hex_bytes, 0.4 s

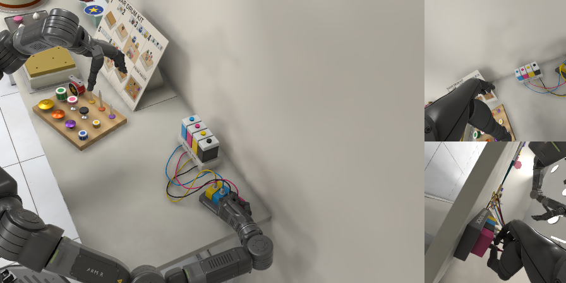R 161 1084 833, 28 19 94, -96 -5 29, 3, tips 19 34 106, 19 57 108, 7 46 63, -10 44 56, -22 42 51. L -229 798 1007, 0 100 0, -64 0 -77, 96, tips 15 12 123, 21 -106 124, 4 -106 125, -13 -107 122, -28 -104 102. Base. Camera 1160, 6 71 70, 100 -8 0

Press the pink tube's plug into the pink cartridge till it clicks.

7AF7FF59C800800800E007F37AA80A7F08808048007F38558027E185C7FA7F882C800800800800800800000800800800800800800800800800800800800800800800800800800
